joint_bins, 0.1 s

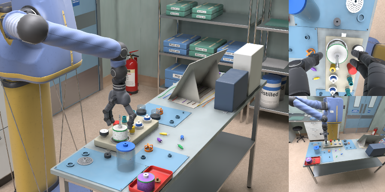R joints 107 40 -121 117 -67 3 -17, 668 -217 93, -1 0 -100, -100 0 1, 84, tips 0 -54 177, 15 53 178, -15 53 178. Torso joints 794. Base. Camera 1766 -1875 1052, -46 80 -38, 87 50 0

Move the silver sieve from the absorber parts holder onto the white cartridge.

128 128 128 128 128 128 128 141 128 128 128 128 128 128 128 128 128 128 128 128 128
